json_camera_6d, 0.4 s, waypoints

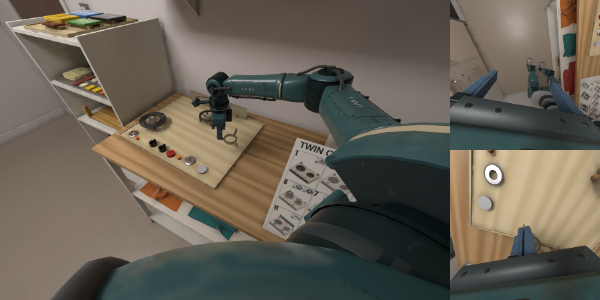R -21 -59 694, 0 70 72, 3 -72 70, 1. L -413 52 52, 0 70 72, 83 -40 39, 110. Base. Head -34 46. Camera 567, 0 -70 -72
{"right": {"position": [-0.021, -0.059, 0.694], "rotation": [-0.999, -0.025, 0.023, 0.034, -0.715, 0.698], "gripper": 0.001}, "left": {"position": [-0.413, 0.052, 0.052], "rotation": [-0.564, -0.591, 0.577, 0.826, -0.403, 0.394], "gripper": 0.110}, "base": [0.000, 0.000, 0.000], "head": [-0.599, 0.797]}

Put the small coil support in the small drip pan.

{"right": {"position": [0.066, -0.068, 0.652], "rotation": [-1.000, -0.017, 0.017, 0.024, -0.714, 0.700], "gripper": 0.000}, "left": {"position": [-0.412, 0.052, 0.051], "rotation": [-0.564, -0.592, 0.576, 0.826, -0.403, 0.395], "gripper": 0.110}, "base": [0.000, 0.000, 0.000], "head": [-0.598, 0.797]}
